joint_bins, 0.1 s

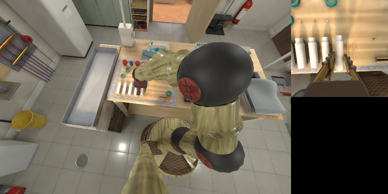R joints -37 -5 39 111 -9 31 48, 397 250 59, 12 -1 -99, -6 -100 0, 29. Torso joints 216. Base. Camera 33 199 796, 38 2 -92, 6 -100 0

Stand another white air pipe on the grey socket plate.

131 124 125 131 122 137 124 0 128 128 128 128
